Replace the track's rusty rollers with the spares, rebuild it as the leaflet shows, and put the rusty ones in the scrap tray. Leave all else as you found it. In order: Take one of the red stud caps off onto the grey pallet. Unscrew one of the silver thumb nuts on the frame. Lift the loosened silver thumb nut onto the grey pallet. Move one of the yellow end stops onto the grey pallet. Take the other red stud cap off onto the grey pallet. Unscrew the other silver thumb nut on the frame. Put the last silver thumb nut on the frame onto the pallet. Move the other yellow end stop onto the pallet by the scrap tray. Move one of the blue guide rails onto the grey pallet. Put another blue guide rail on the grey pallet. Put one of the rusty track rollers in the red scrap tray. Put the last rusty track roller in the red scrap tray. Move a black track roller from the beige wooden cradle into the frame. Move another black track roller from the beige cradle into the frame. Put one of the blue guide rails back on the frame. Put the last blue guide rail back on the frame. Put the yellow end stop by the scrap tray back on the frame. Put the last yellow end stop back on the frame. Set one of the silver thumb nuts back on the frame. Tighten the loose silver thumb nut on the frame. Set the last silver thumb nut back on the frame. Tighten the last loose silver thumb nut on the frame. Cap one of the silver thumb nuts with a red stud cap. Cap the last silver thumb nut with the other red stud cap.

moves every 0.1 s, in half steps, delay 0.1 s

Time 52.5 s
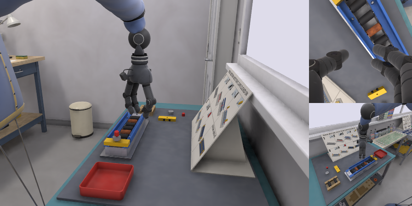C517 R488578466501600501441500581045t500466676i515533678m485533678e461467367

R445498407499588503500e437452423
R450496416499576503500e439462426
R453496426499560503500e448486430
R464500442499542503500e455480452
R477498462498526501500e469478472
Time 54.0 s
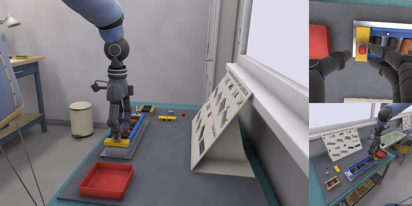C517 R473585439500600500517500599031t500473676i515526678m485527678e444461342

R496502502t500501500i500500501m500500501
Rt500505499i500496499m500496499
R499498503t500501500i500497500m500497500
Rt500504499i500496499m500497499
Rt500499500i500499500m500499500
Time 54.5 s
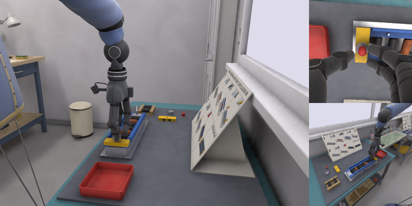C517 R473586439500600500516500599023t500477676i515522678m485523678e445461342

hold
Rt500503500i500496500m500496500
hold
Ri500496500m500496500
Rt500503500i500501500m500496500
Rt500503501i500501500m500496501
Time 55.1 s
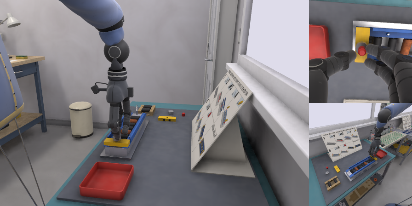C517 R473586439500600500516500599016t500481676i515519678m485519678e445462342

Rt500503501m500496501
Rt500504500m500495500
Rt500505500m500494500
Rt500505500m500494500
Rt500505500m500494500
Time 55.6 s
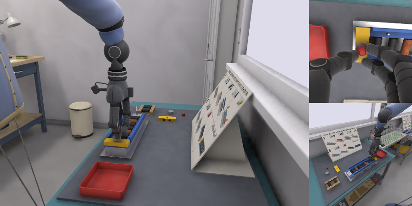C517 R473586439500600500516500599008t500486677i515520678m485512678e445462342

Rt500502499i500497500m500498499
Rt500506496i500494498m500496497
Rt500508495i500492497m500495496
Rt500507496m500497498
R496494502t500507497i500493498m500498499
R496492502m500499500
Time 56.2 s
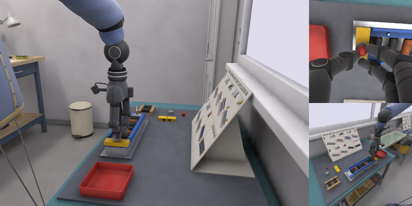C517 R473586439500600500516500599001t500489675i515519678m485505675e445462342

R497490504t500508497m500498500
R497490504t500510496i500491497m500497499
R496490502t500512495i500489496m500496498
Rt500514494i500488495m500495498
Rt500511495m500496498
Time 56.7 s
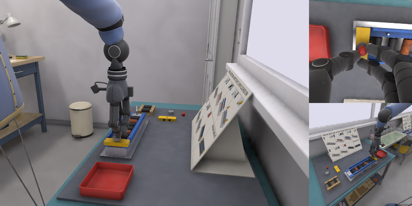C517 R473585439500600500516500599000t500490675i515519678m485503675e444461342

R499498503t500505498i500492497m500501501
Rt500506497i500490496m500499500
Rt500505498i500492497m500501500
R500488500e494492497
R503472496500502500500
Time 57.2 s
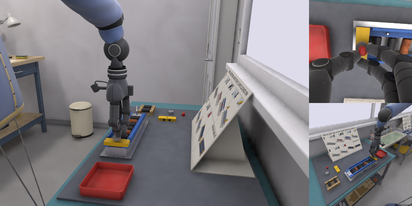C517 R473585439500600500516500599000t500490676i515519678m485504675e444461342

R517468481500506500500i500491497m500499500
R543476458500510500500
R565486439500516500500
R575494429499522498500e481512469
R577498428497524499500t500507497i500490496m500498499e486514474
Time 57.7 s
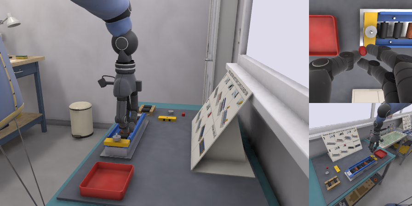C517 R482579430500600501524500597000t500490676i515519678m485504675e440460336

R577498428497526499500t500509496i500488496m500497499e489516476
R577504428499528498500t500511495i500487495m500495498e494520481
R577512428499528498500t500513494i500485494m500494497e499522485
R572528431499526498500t500514494i500484494m500493497e506530490
R567542436498526496500t500515493i500483493e513538495
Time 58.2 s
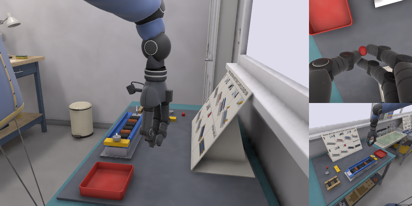C517 R504581410499600501547500588000t500490675i515519678m485502675e437464331

R557560446498524496500i500482493m500493497e517542498
R540574465499520498500
R522572479499514498500
R510560492498510496500
R502538499
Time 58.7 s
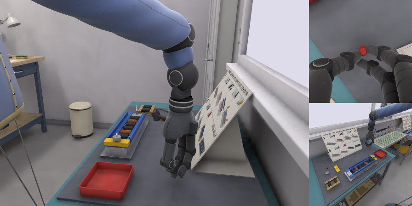C517 R518598397498600500564501577000t500491675i515519678m485502675e441475330

R496522502
R497510504t500512495i500483494m500495498
Rt500506498i500488496m500499500
Rt500504499i500490497m500501501
Rt500505498m500501500
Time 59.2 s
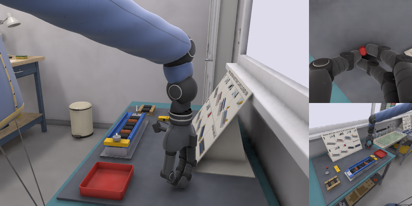C517 R518604397500600500565500576000t500490676i515519678m485502675e443478330

Rt500507497i500489496m500499499
Rt500504498i500494498m500499499
Rt500501500i500499500m500499500
Rt500498500i500501500m500501500
Rt500497500i500503500m500503500
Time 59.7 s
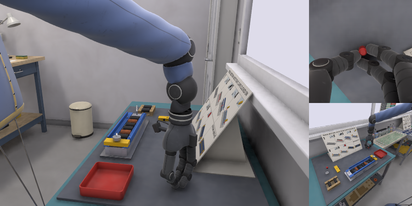C517 R518604397500600500565500576000t500489676i515520678m485503676e443478330

Rt500496500i500504500m500504500
Rt500490500i500509500m500514501
Rt500483500i500515500m500519502
Rt500481500i500516500m500517502
Rt500485501i500513500
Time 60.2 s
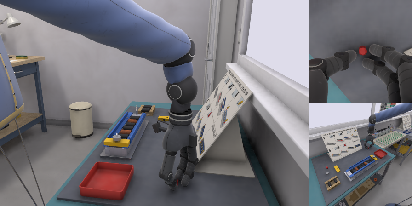C517 R518605397500600500565500576024t500477676i515529678m485518677e443478330

R498488501500502500500t500492501i500505501m500505501e502496504
R498466501t500501501i500496501e496484502
R492438507500504500500i500489500e491476500
R479414520500510500500t500505500i500489500e483464498
R462412535500518500500t500504500i500494500
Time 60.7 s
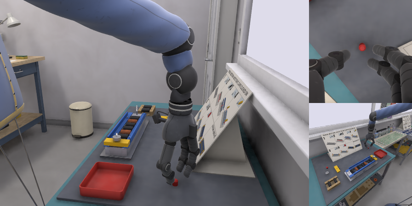C517 R517596398500600500568500574036t500470677i515530678m485525678e441475330

R442428552498522501500i500499500m500499500
R426450565499524503500i500499500m500501500
R421474573499526503500e501488506
R418486575501528502500m500501500e504488511
R419492576501528502500
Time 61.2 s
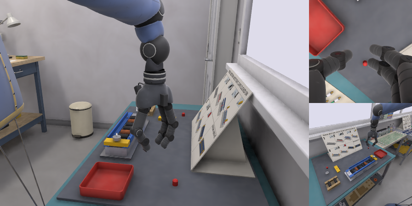C517 R500582413501600500582500557031t500473677i515526678m485526678e437467329

R415498578501526502500
R415500578501526502500
R419500574501524502500e520498523
R426498565501518502500e518490529
R439498556501514502500e518496524
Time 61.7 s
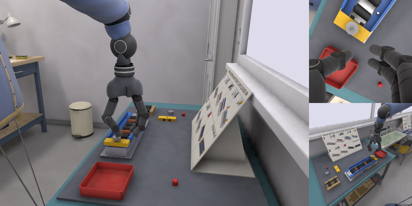C517 R478581433501600499593499536031t500473677i515526678m485526678e441465335

R459498538
R476498522502504504500
R487498509
hold
R496498502500500500500
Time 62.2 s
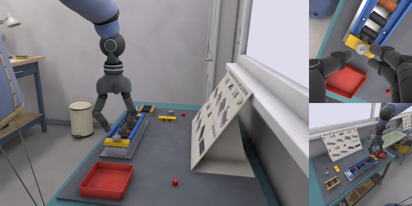C517 R470581439500600500595500530031t500473677i515526678m485526678e444463340

hold
R499504503500504500500
R499518503500518500500
R497528504500524500500
R497528504
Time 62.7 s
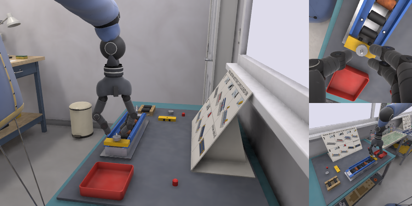C517 R470584440500600500598500522031t500473677i515526678m485526678e445465340

R497522504499504498500
R496514502
R496508502e500502500
Re498500496
hold
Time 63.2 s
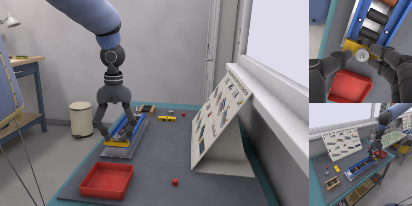C517 R470589440500600500598500518031t500473677i515526678m485526678e447468341

hold
hold
R499498503500498500500t500505500i500495500m500495500
hold
R498498501500496500500t500505500i500495500m500495500
R498498501500490500500t500505500i500495500m500495500
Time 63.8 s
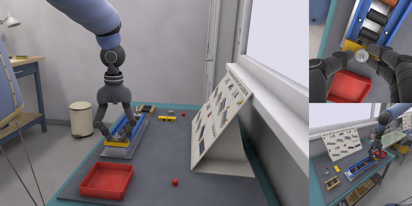C517 R470590440500600500598500519023t500477677i515522678m485522678e447468341

R498498501500458500500t500505500i500495500m500495500
R498496501500426500500t500501500i500495500m500495500e496496497
R497496499500410500500t500502499i500499499m500499499
R500498500500408500500t500506497i500496498m500496498e496492500
R500498500500408500500t500511496i500492497m500493497
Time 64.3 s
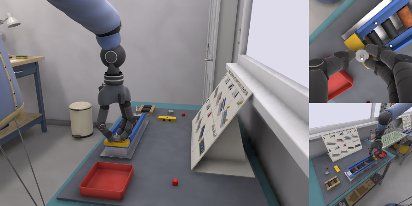C517 R470590439500600500572500569018t500479677i515519679m485519678e447467341

R498496501499406498500t500512496i500491497m500491497
R501496502499408498500i500491497e497492499
R501496502500408500500t500511496
R499496503500408500500e496490502
R499496503500410500500
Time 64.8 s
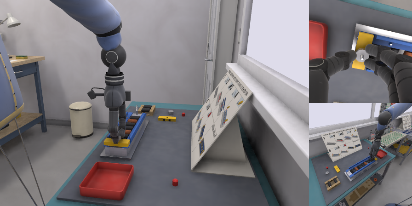C517 R471590439500600500493500600015t500481676i515518678m485518678e446465342

R499496503500408500500
R499496503500408500500e497494499
R500496504500406500500
R498496505500406500500e498492501
R497496504502406499500e495488503
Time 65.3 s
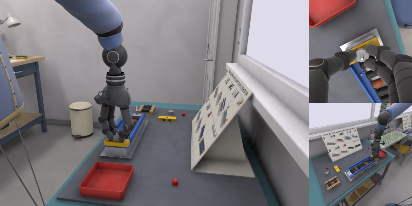C517 R471590440500600500418500557015t500481676i515518678m485518678e446462344

R497496504502404499500
R497496504499404498500
R497496504499406498500e498490505
R496496505500404500500
R496496505500404500500e497490504
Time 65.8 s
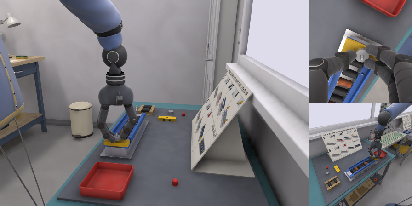C517 R471589440500600500405500470015t500481676i515518678m485518678e445458345

R496496505500406500500
R495496503500404500500e496490502
R495496503500404500500
R495496503500404500500e496490500
R495496503500404500500
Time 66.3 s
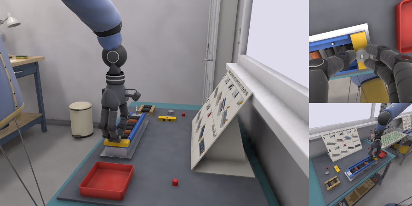C517 R471589441500600500466500406015t500481676i515518678m485518678e445455348

R495496503500406500500e496490502
R496496500500406500500
R496496500500404500500e495490498
R496496500502402499500
R496496500502404499500e493488504
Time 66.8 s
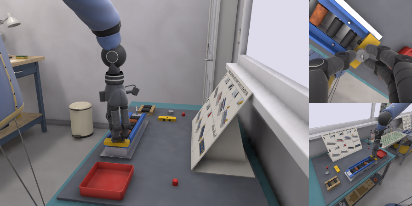C517 R470589441500600500554500416015t500481676i515518678m485518678e444451350

R496496500500404500500
R496496500500404500500
R497496499500420500500
R498496501500456500500e498494501
hold
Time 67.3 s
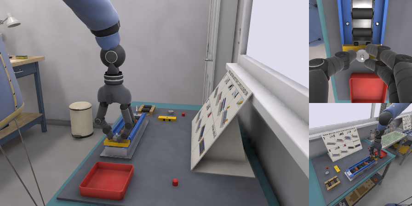C517 R470589440500600500598500481015t500481676i515518678m485518678e443448350

Rt500508497i500493498m500494498
Rt500507497i500494498
hold
Rt500506497i500495498m500495498
R496496502500502500500t500503499i500498499m500498499e500512491
R496494502500504500500t500499500i500501500m500501500e503522485
R498492501500520500500t500498500i500502500m500502500e505534477
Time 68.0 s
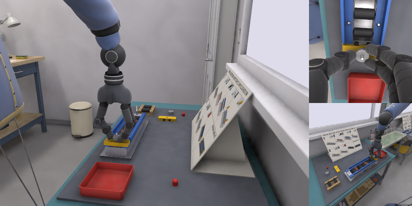C517 R470589440500600500598500482016t500481676i515519678m485519678e443448351

R499490503500538500500t500497500i500503500m500502500e506530481
R499494503500560500500t500496500i500504500m500504500e503520489
R498496505497580499500t500496500i500504500
R499498503498592501500t500497500
R499498503500592500500t500498500e503518489
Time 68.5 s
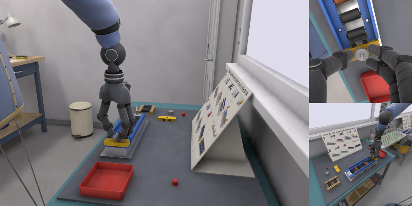C517 R470588440500600500581500441025t500476677i515523678m485523678e444453348

R499498503500592500500
R499498503500592500500e502516492
R501498502500594500500
R501496502500594500500e501514493
R501498502500592500500
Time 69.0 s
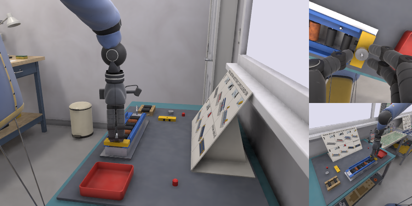C517 R471588441500600500505500400028t500474677i515525678m485524678e445457346

R501498502498594501500
R500498500498594501500e503514494
R500496500499596498500
R498496501499594498500e501512493
R498498501500594500500
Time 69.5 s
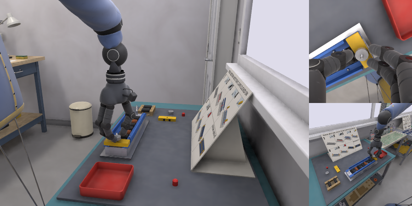C517 R471588440500600500425500434028t500474677i515525678m485524678e445460344

R498498501500592500500e501516490
R499498498500592500500
R499496498500592500500e499510494
R497498499498592501500e498494501
R496498500498590501500e498494501
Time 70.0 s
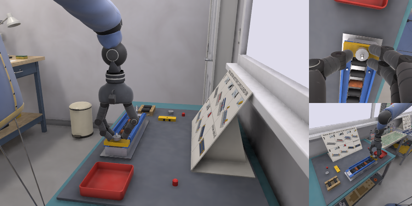C517 R472588440501600500401500516028t500474677i515525678m485524678e446463342

R496496502500588500500
R497496499500592500500e498514488
R497498499500592500500
R496498500500592500500e500514491
R494498501500592500500
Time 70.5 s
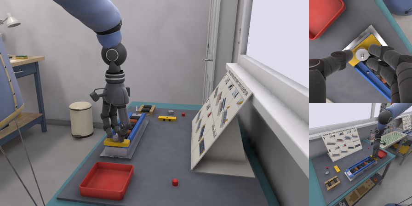C517 R471588439500600500449500586028t500474677i515525678m485524678e446464342

R495498503500594500500e501512493
R496498502500592500500
R496498502500592500500e502512495
R495498503500592500500
R496496505500594500500e502512495
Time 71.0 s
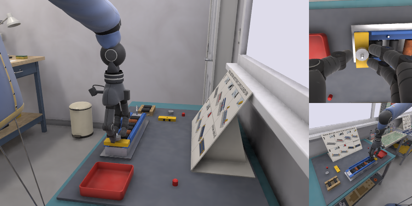C517 R470588439500600500534500594028t500474677i515525678m485524678e446466341

R497496504500592500500
R497498504500592500500e502512495
R496502502500582500500
R497504504500566500500
R497502504500540500500
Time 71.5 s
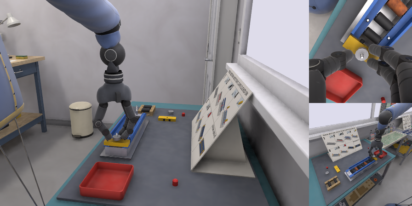C517 R470588440500600500594500535028t500474677i515525678m485524678e447468341

R496500502500516500500
R496498502
hold
Rt500501500i500499500m500499500
R498498501500498500500t500505500i500494500m500495500
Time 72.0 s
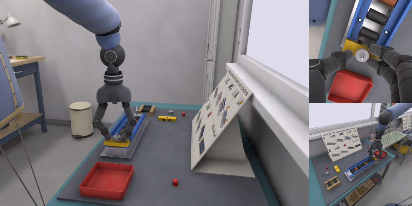C517 R470589440500600500598500517028t500474677i515525678m485524678e447470340

R498498501500494500500
R498498501500470500500t500505500i500494500m500495500e497496499
R498498501500436500500t500505500i500499500m500494500
R498496501500414500500t500503499i500496498m500498499e496494497
R500496500500408500500t500506497i500493497m500495498
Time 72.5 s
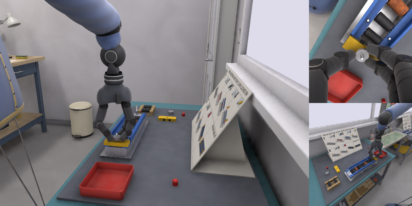C517 R470589440500600500587500549018t500480677i515521679m485519679e447469341

R500496500500410500500t500510495i500490496m500493496e496492500
R498496501500410500500
R499496503499408498500t500510496i500491497m500492497
R501496502499406498500e497494499
R499496503500406500500
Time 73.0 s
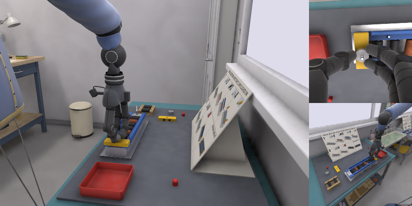C517 R471589439500600500518500598015t500481676i515518677m485518677e447467341

R499496503500408500500e496488500
R499496503500408500500
R499494503500408500500
R499496503500408500500e497494499
R499496503502408499500
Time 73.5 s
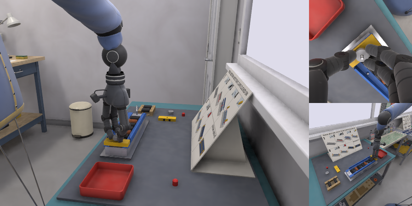C517 R471589439500600500435500576015t500481676i515518677m485518677e446464342

R497496504502404499500e495492498
R497496504499404498500
R497494504499404498500e498490505
R497496504500404500500
R497496504500404500500e497490504
